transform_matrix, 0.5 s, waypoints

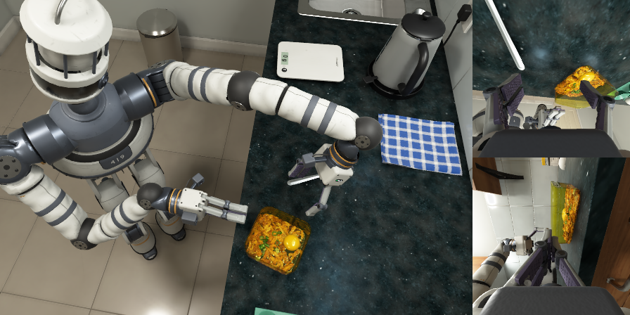R 442 175 961, 74 67 0, 0 0 -100, 0. L 491 336 975, -11 -42 -90, 91 -41 8, 100. Camera 693 -20 1766, -42 30 -86, 58 81 0
right matrix: 0.673 0.000 0.740 0.442 -0.740 -0.001 0.673 0.175 0.001 -1.000 -0.001 0.961; gripper: 0.000
left matrix: 0.400 0.910 -0.109 0.491 0.812 -0.407 -0.418 0.336 -0.425 0.079 -0.902 0.975; gripper: 0.100

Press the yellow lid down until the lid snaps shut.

right matrix: 0.673 0.001 0.740 0.441 -0.740 -0.001 0.673 0.175 0.001 -1.000 0.000 0.961
left matrix: 0.136 0.990 -0.038 0.504 0.851 -0.137 -0.507 0.337 -0.507 0.036 -0.861 0.956
